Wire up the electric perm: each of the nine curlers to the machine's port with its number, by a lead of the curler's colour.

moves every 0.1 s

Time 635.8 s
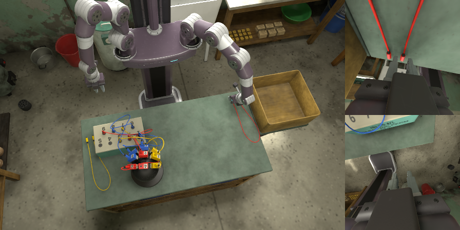C566 R401803425500600500402500478026e419681448 L602858445486587548404500471026e585747441

L499504501
L500503501
L500503501
L500504501
L499504501
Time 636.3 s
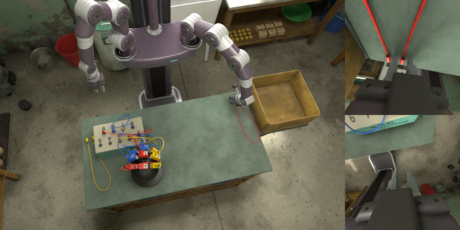C566 R401803425500600500402500478026e419681448 L602861445486587548404500471026e585750441

L499504500
L500503500
L500499501
hold
hold
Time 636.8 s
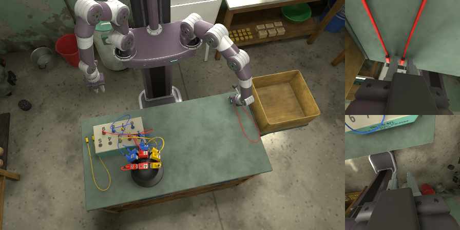C566 R401803425500600500402500478026e419682448 L602861445486587548404500471026e585750441

hold
hold
hold
L499499500500500500474
hold
hold
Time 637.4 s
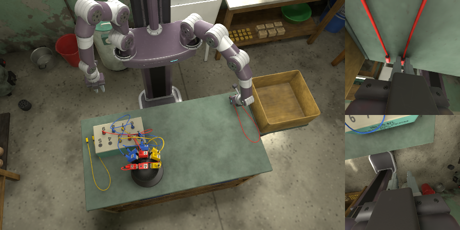C566 R401803425500600500402500478026e419681448 L602861445486587548404500471011e585750441

L500499501
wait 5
L499500501
hold
hold
L499488500
L498474498
L496461494497501499500
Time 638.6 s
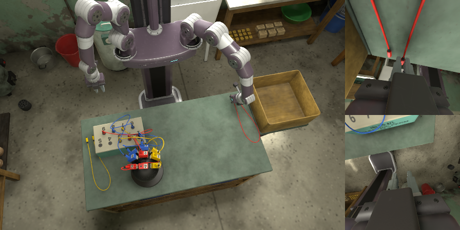C566 R401803425500600500402500478026e419681448 L602856445486587547404501471011e585745441

L493453491494502498500
L490446485491504497500
L486441480488506496500
L481440475487507495500
L479441472486508495500
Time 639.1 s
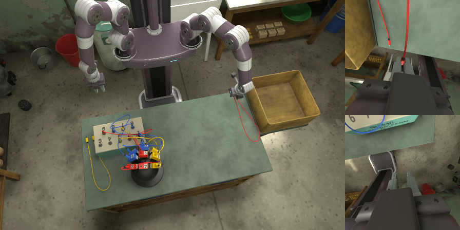C566 R401803425500600500402500478026e419682448 L595824433499596529402504481011e574713443

L478443469486509495500
L479444467486509495500
L480445466486509495500
L480445465486509495500
L481444465485510495500
